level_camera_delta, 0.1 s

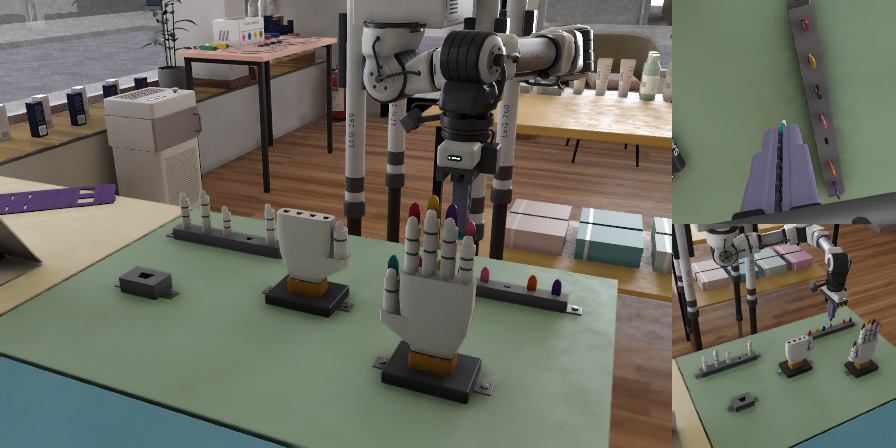R 172 332 816, 1 100 0, 41 0 91, 2. Base. Camera 459, 0 38 92, 100 1 0

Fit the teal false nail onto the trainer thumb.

R450476495499500501498 B500500500
